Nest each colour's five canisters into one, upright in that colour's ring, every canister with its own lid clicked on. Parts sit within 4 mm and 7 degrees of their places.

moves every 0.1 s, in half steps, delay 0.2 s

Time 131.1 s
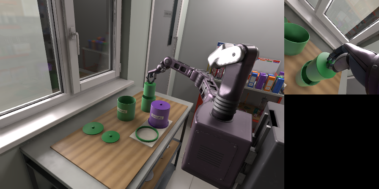C526 R525608528493600503411492544008t512529604i520548606m505551605r491535547l482535543e595578471

hold
hold
R502504496
R504510494
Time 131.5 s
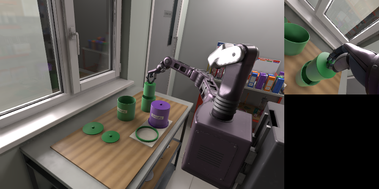C526 R525608528493600503411492544008t512529604i520548606m505551605r491535547l482535543e595577471

R504514492
R502514494
R502526494
R502542496
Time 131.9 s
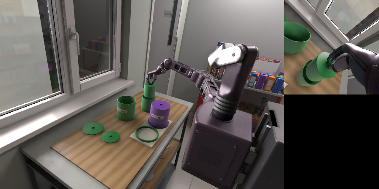C526 R525610527493600504410492544008t512529604i520548606m505551605r491535547l482535543e596578471

R502564498
R500580498
R500586496e502520502
R500580496t501513496i499495498m500495498r500501500e500516500
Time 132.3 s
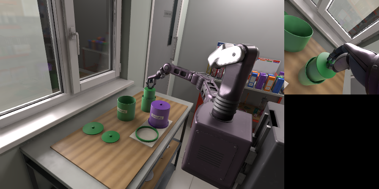C526 R525620527493600503411492544008t512529604i520548606m505551605r491535547l482535543e598581471

R500564496
R500546496
R500526496
R502516496t501509497i499495499m500495498
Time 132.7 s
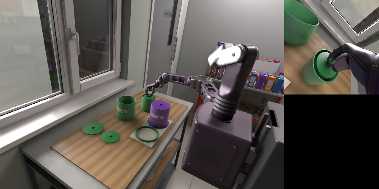C526 R525635527493600503411492544008t512530604i520549606m505552605r491536547l482535543e597585471

R502506496t500503499i500498499m500498499
R502502496t500499500i500501500m500501500
Rt500497500i500503500m500503500
Rt500496500i500504500m500504500
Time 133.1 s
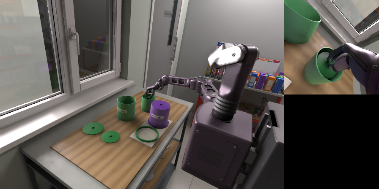C526 R525638527493600504411492544009t512529604i521549606m505552605r491536547l482535543e597586471

Rt500496500
hold
Rt500495501m500499500
Rt500495501
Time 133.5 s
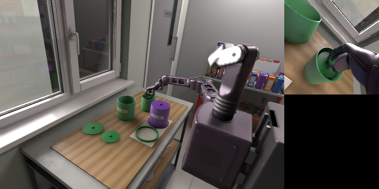C526 R526639527493600503411492544014t512528603i521553606m505556606r491536547l482535543e597586471

Rt500494501
hold
Rt500494501
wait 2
R500488496t500495501
R500472496t500492501i499504500m500502500r500500501l500500501
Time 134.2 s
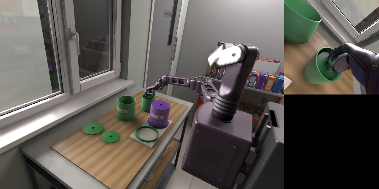C526 R526638527493600503411492544016t512526604i521554606m505555605r491536547l482535543e597586471

R496444494t500496501i499503500r500500503l500499504
R492428484t501500500r500499503
R475426462t501502500r500498506l500499502
R461440439l501499503
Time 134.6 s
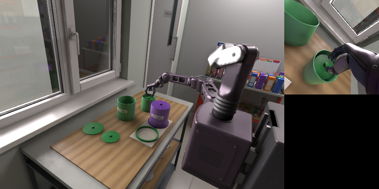C526 R525632526493600503411492544025t512519605i520556606m505556605r491536549l482534545e598585471

R446458417r500500503
R440474407t500501500r500500502l501499502
R436486401l500500501e486490502
R434494401l500500501e476488504
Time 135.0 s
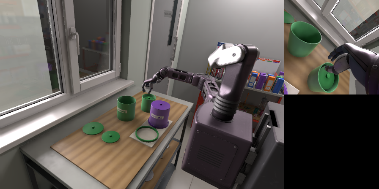C526 R517621514493600504411492544023t513521605i520557606m505557605r492535554l482533548e600581470

R434500399r500499501l500500501
R436504401l500500501
R436506401
R436508401
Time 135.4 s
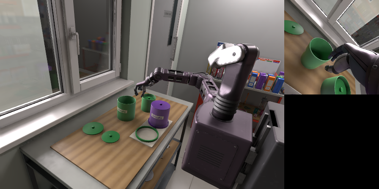C526 R505620494493600504411492544022t513522605i520557606m505557606r492534555l482533549e596579471

R436512401e440496503
R438514403e430492499
R438518403
R438524403
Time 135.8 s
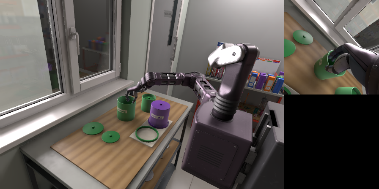C526 R492622475493600504411492544022t513522605i520557606m505557606r492533556l482533550e585579472

R438530405
R440538407
R442548411
R448560419
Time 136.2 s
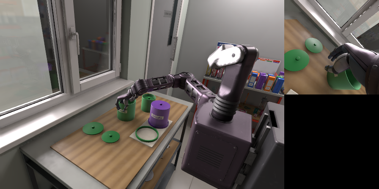C526 R480628456493600504411492544022t513522605i520557606m505557606r492533556l482533550e569580470

R459572435e431534473
R471578453
R485564472
R496546486
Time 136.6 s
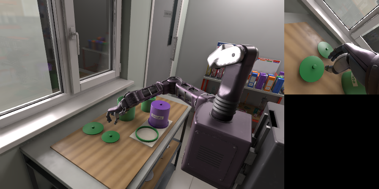C526 R470640442493600504411492544022t513522605i520557606m505557606r492533556l482533550e553586465

R500520496
R500506498
hold
hold
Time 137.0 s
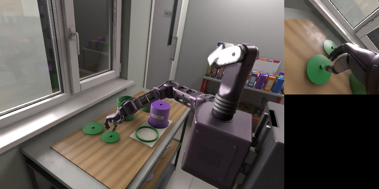C526 R469648440493600504411492544022t513522605i520557606m505557606r492533556l482533550e549591463

R502514498
R502528498
R502540496
R500538496
R500534496
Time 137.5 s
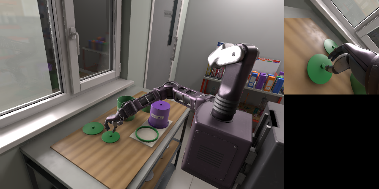C526 R469651440493600503411492544022t513522605i520557606m505557606r492533556l482533550e549593463

R500524498t500506500i500494500m500495500
R502514498
R502506498t500506500i500493500m500494500
Rt500505500i500493500m500494500
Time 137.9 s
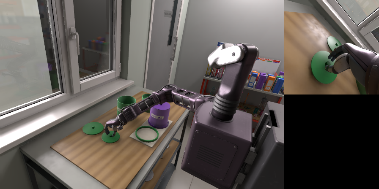C526 R469658439493600504410492544020t513523605i520556606m505556606r492533556l482533550e549597462

R500500498t500505500i500493500m500494500
Rt500504499i500497499m500498499
Rt501510496i499496497m500497497r500501498l500500499
Rt501515494i498494496m500495496r500500497l501500498
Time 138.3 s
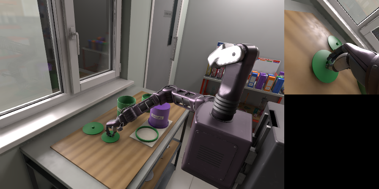C526 R469659439493600504411492544010t513527605i520549607m505550606r492533556l482533550e549598462

R500492498m500494497
R500478498i498492497m500493497r500500498l501501498e500482504
R502452500r500500498l501500498e502464508
R504424502r500500498
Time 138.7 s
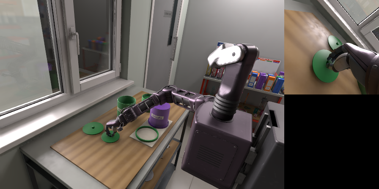C526 R469659439493600503411492544008t513529604i520549605m505551605r492534553l482533548e549598462

R508402510i499492498r500500498l500500498
R516392522
R527394537r500500498l500500498
R535404551
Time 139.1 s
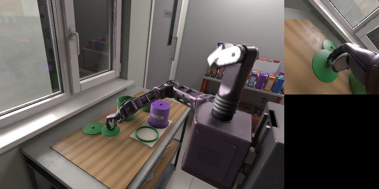C526 R469646440493600504411492544008t513529604i520549605m505550605r492534551l483533546e550589464

R543416565e572452523
R552432577t502513496r500501498l500501499
R558446585
R560460589
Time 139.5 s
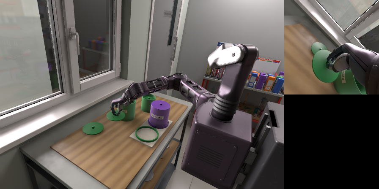C526 R476626451493600503411492544008t513529604i521549606m505550605r492533549l482533544e561579469

R560470593
R562480595
R564488595e572498501
R564494595
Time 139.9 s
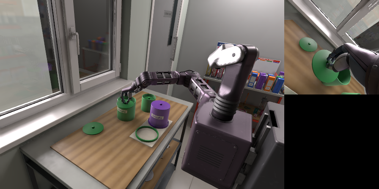C526 R487618469493600503411492544008t513529604i521548606m505550605r492534548l482534543e578577471

R564498597
R564502599
R564504597
R564506597
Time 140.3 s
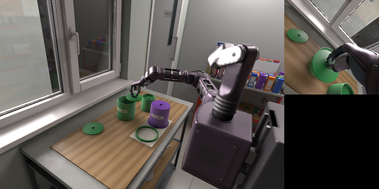C526 R500616488493600503411492544008t513529604i521548606m505550605r492534548l482534543e591578471

R564510597
R562512597
R560520591
R556530583
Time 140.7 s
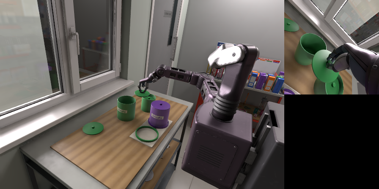C526 R513618509493600503411492544008t513529604i521548606m505550605r492534548l482534543e598580471

R543536565
R525532538
R510522514
R502510502
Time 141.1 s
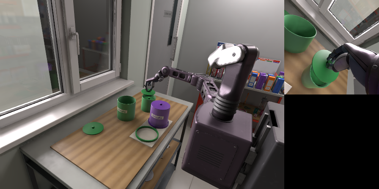C526 R524623526493600503411492544008t513529604i521548606m505550605r492534548l482534543e597582471

R500502498
hold
hold
R502504494
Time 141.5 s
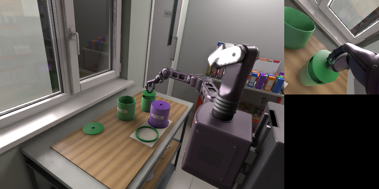C526 R525626528493600503411492544008t513529604i521548606m505550605r492534548l482534543e596583471

R504510492
R504512492
R502512494
R500514494e500498502
